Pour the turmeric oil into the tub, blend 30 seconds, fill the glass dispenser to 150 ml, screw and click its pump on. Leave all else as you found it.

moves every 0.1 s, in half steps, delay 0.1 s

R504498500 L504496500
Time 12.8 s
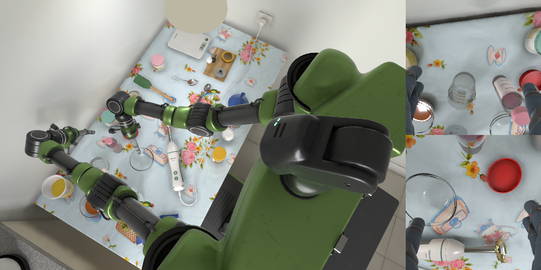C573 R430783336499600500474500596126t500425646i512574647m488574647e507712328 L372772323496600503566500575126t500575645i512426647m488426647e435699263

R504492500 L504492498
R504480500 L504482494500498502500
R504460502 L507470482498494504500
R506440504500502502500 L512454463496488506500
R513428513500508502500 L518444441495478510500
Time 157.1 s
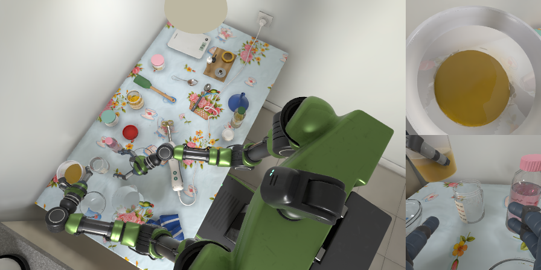C573 R407795304407533513514501599091t500445646i512553647m488553647e548767306 L368785288463567565584494554080t500550645i512452647m488453647e459757225

R482514495504498498500 L489540489500496502500
L495524492
L500510496
R504498500
hold
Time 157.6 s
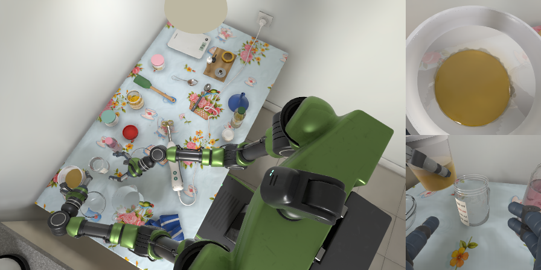C573 R405797303407534513513500599091t500445646i512553647m488553647e545766306 L366791286462567564583494556080t500550645i512452647m488453647e458757225

hold
hold
hold
hold
R504498502 L504494502
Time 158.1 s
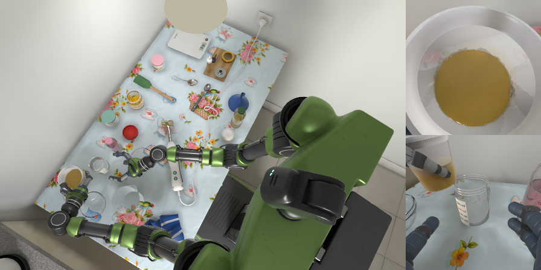C573 R405797303407534512513500599091t500445646i512553647m488553647e545766306 L366791286462567564583494556080t500550645i512452647m488453647e458757225

hold
hold
L504496500
hold
hold
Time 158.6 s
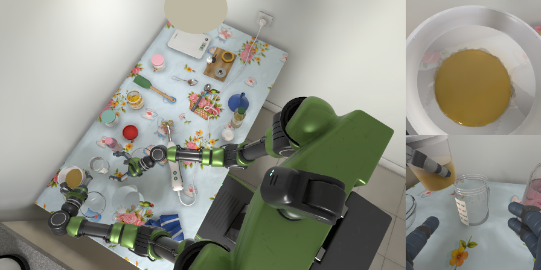C573 R405797303407534512513500599091t500445646i512553647m488553647e545766306 L366791287462567564583494556080t500550645i512452647m488453647e458757225

hold
hold
hold
hold
hold
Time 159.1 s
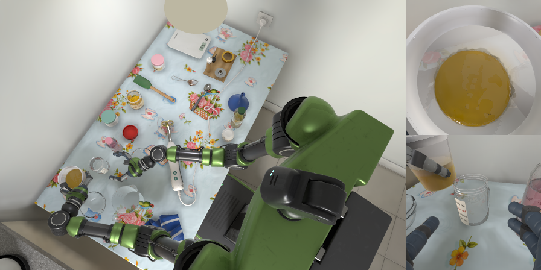C573 R405797303407534513513500599091t500445646i512553647m488553647e545766306 L366791287462567564583494556080t500550645i512452647m488453647e458757225

hold
hold
hold
hold
hold
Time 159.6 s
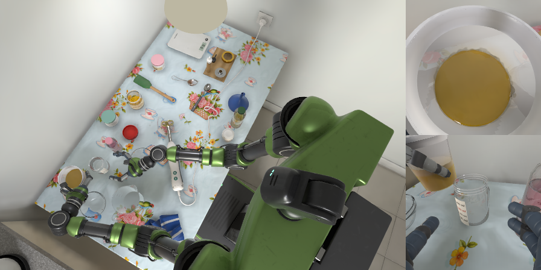C573 R405797303407534512513500599091t500445646i512553647m488553647e545766306 L366791286462567564583494556080t500550645i512452647m488453647e458757225

hold
L504496500498500500500
L504496500494500502500
L506494502488500507500
L506492502485500509500
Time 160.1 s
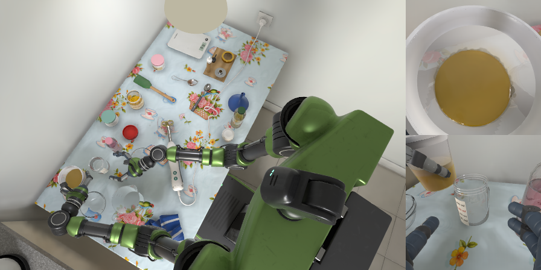C573 R405797303407534513513500599091t500445646i512553647m488553647e545766306 L366791286461568562583496556080t500550645i512452647m488453647e459757225

L508490501479500513500
L508488501475500516500
L508488503473498520500
L508488503471498522500
L510488505472500524500
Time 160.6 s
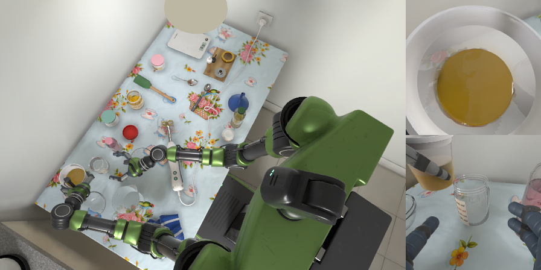C573 R405797303407534513513500599091t500445646i512553647m488553647e545766306 L367790287453573550582515555080t500550645i512452647m488453647e463759228

L511488507474500526500
L511490507476500526500
L513492509476500526500
L513492509476500526500
L513494511476500524500
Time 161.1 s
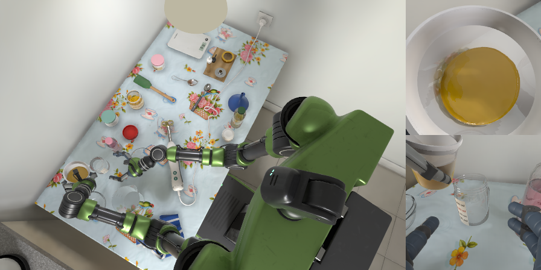C573 R405797303407534513513500599091t500445646i512553647m488553647e545766306 L369788288439571535576541549080t500550645i512452647m488453647e469761230

L513494509477500522500
L511492509479500521500
L510494505481500519500
L508492505485500515500
L506492504487500513500
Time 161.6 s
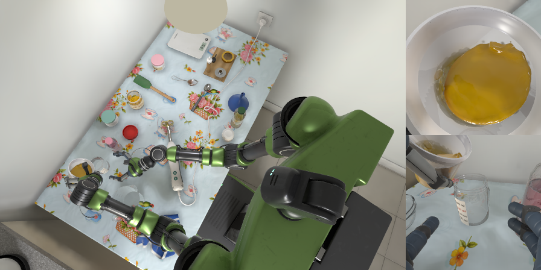C573 R405797303407534513513500599091t500445646i512553647m488553647e545766306 L370788290427565523567562540080t500550645i512452647m488453647e474763232

L504492500489500511500
L502494500491500511500
L502492500491500509500
L504492500491500509500
L504492500491500509500
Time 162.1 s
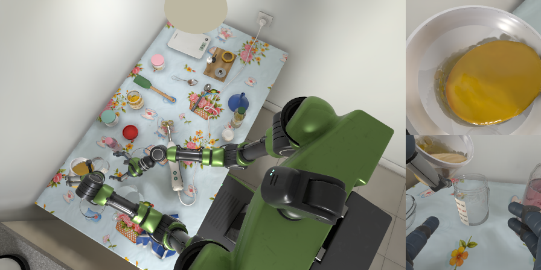C573 R405797303407534513513500599091t500445646i512553647m488553647e545766306 L370787289423561518563569535080t500550645i512452647m488453647e475763233

L504492502491500511500
L504492502491500511500
L504492500491500511500
L504492500491500509500
L504492502491500509500
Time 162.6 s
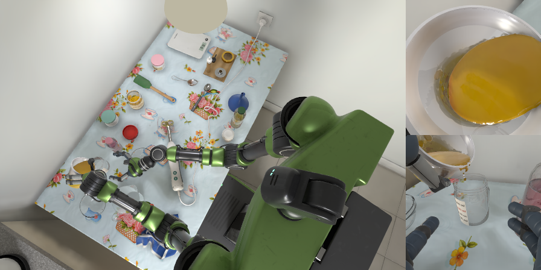C573 R405797303407534513513500599091t500445646i512553647m488553647e545766306 L370786289418556513558576530080t500550645i512452647m488453647e477764233

L504490502491500509500
L504492502493500509500
L504492500495500508500
L504494500494500506500
L504494500
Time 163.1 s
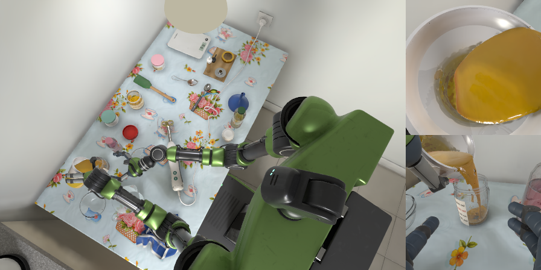C573 R405797303407534512513500599091t500445646i512553647m488553647e545766306 L370785290415552510553581525080t500550645i512452647m488453647e478764234

hold
hold
hold
hold
hold
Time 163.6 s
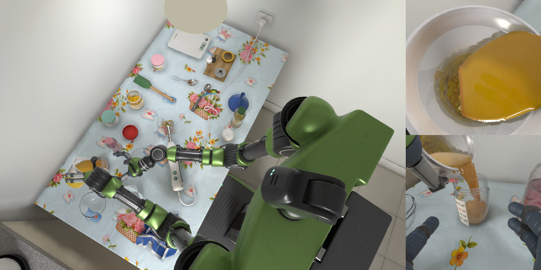C573 R405797303407534512513500599091t500445646i512553647m488553647e545766306 L370784290415551509552582523080t500550645i512452647m488453647e479764234

hold
hold
hold
hold
hold
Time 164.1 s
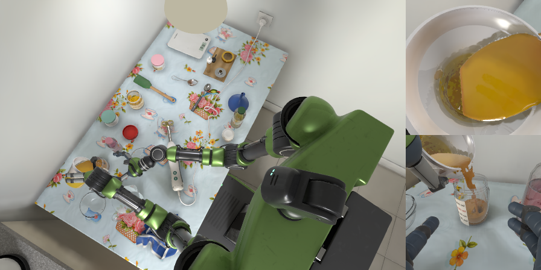C573 R405797303407534512513500599091t500445646i512553647m488553647e545766306 L370784290415551509552582524080t500550645i512452647m488453647e478764234

hold
hold
hold
hold
hold
